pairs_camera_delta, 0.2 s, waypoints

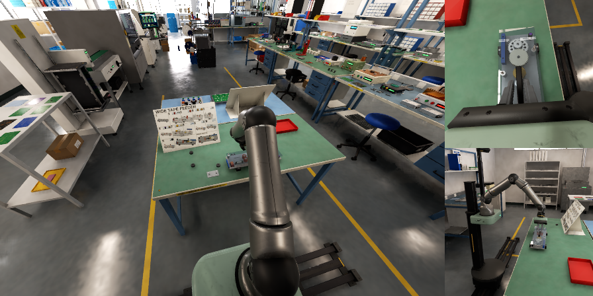R 206 21 958, 57 48 67, 25 67 -69, 21. Base. Camera 1567, 0 -72 -70

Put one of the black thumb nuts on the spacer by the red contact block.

position x=-35 y=-5 z=-11 rotation rx=-1.0 ry=-6.1 rz=-1.3 | base forward=+0 left=+0 turn_left=+0.0
